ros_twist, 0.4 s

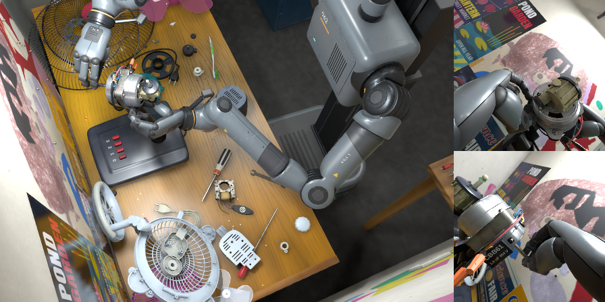R 765 -63 400, 36 37 -86, 46 73 50, 2, tips 16 37 123, 24 56 124, 6 55 124, -14 43 56. L 695 19 369, 72 -64 28, -59 -77 -23, 0, tips 17 -36 107, 25 -59 109, 6 -44 75, -13 -40 67. Base. Camera 675 587 1384, -16 -35 -93, -94 32 4

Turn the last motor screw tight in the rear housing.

right_twist: {linear: {x: 0.000, y: 0.000, z: 0.000}, angular: {x: 0.00, y: 0.00, z: 0.00}}
right_gripper: {position: 0.000}
right_thumb: {thumb_x: 0.000, thumb_y: 0.000, thumb_z: 0.000}
right_index: {index_x: 0.000, index_y: 0.000, index_z: 0.000}
right_middle: {middle_x: 0.000, middle_y: 0.000, middle_z: 0.000}
right_ring: {ring_x: 0.000, ring_y: 0.000, ring_z: 0.000}
left_twist: {linear: {x: 0.003, y: 0.002, z: 0.004}, angular: {x: 0.76, y: -0.41, z: -0.12}}
left_gripper: {position: 0.000}
left_thumb: {thumb_x: 0.001, thumb_y: -0.002, thumb_z: 0.000}
left_index: {index_x: 0.000, index_y: 0.004, index_z: -0.001}
left_middle: {middle_x: 0.000, middle_y: 0.000, middle_z: 0.000}
left_ring: {ring_x: 0.000, ring_y: 0.000, ring_z: 0.000}
cmd_vel: {linear: {x: 0.000, y: 0.000}, angular: {z: 0.000}}
